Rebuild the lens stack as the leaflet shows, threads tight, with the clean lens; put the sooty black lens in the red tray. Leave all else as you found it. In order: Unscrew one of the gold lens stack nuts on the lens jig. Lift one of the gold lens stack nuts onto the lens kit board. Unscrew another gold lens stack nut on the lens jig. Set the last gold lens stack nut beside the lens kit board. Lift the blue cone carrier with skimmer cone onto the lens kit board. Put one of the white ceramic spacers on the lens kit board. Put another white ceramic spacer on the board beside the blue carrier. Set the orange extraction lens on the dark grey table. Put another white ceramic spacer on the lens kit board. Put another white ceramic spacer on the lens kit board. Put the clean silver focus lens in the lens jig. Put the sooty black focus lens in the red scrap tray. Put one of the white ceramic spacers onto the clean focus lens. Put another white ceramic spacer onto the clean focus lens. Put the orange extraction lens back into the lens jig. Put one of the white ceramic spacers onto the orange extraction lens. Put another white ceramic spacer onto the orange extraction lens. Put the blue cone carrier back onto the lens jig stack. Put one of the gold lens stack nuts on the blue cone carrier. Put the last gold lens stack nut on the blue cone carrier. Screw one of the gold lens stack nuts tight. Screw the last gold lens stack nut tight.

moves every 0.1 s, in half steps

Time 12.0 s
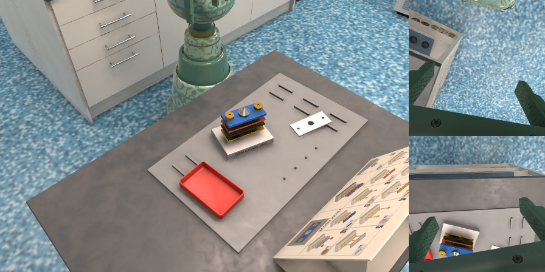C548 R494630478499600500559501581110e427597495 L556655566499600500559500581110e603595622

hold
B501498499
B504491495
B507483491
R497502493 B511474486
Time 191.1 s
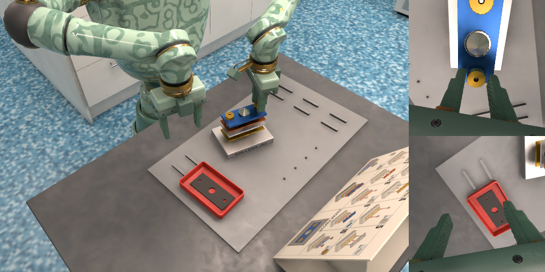C548 R480655388500600500590500544070e410591402 L530669423500600500472500596030e558595487

hold
hold
L500498503500552500490
L499498501500602500500
L499500501501618499500
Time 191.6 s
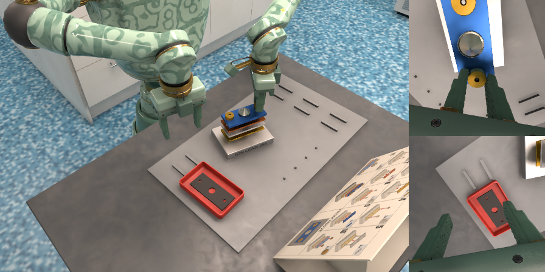C548 R480655387500600500590500544070e410591402 L530669423500600500507500600024e559598488

L499500504501620499500
L499500504501620501495
L499500504501622501500
L499500504503620500500
L499500504501620499500
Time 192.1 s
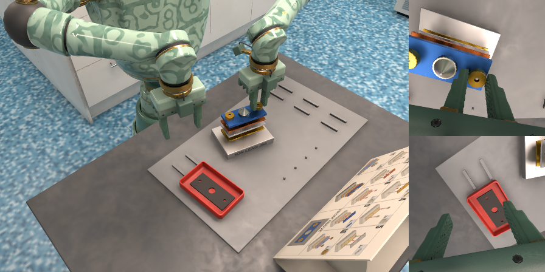C548 R480655387500600500590500544070e410591402 L530669423500600500593500538024e560607489

L499500504501620499500
L499500504503620500500
L499500504503622500500
L499500504501622499500
L500500503501620499500
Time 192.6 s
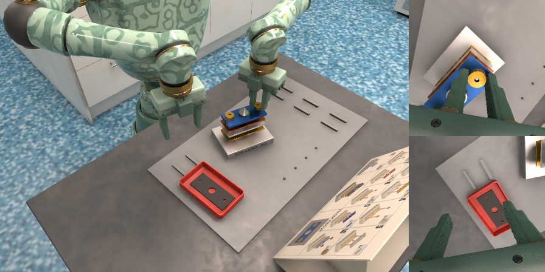C548 R480655387500600500590500544070e410591402 L530669423500600500574500433024e560614489

L500500503501620499500
L500500503503620500500
L499500504501620501500
L499500504500620500500
L499500504501618499500e489534500
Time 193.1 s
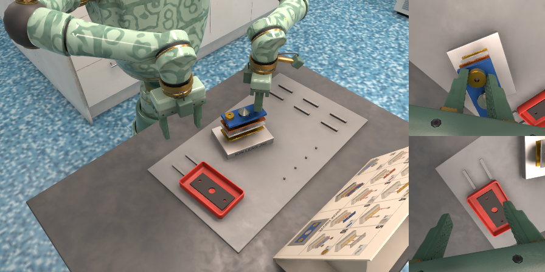C548 R480655387500600500590500544070e410591402 L530669423500600500471500404024e559622489

L499500504501620499500
L499500504501620501500
L499500504503618500500
L499500504503620500500
L499500504501620501500
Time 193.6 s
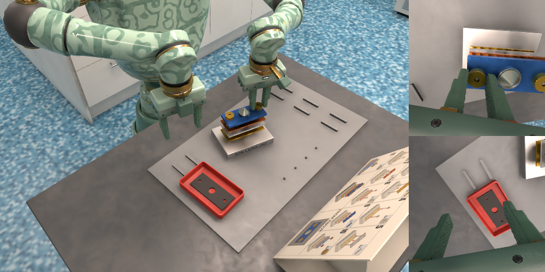C548 R480655387500600500590500544070e410591402 L530669423500600500401500485024e556629489

L500500503501602501510e484530499
L500500503500520500506
L499500501500430500500
L499498501500388500500
L499498501500382500500
